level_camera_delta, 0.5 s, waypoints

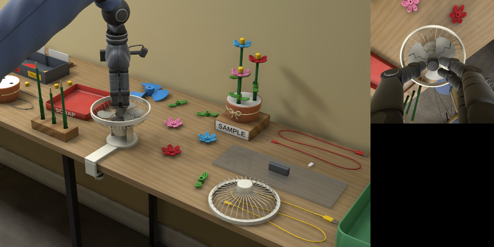R -184 755 1502, 0 100 0, 13 0 -99, 27, tips 0 -26 176, 15 24 177, -15 24 177. Base. Camera 903, 1 49 87, 100 -1 0

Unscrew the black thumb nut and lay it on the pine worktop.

R502499499500610500504t500498501i500501501m500502501 B500500500
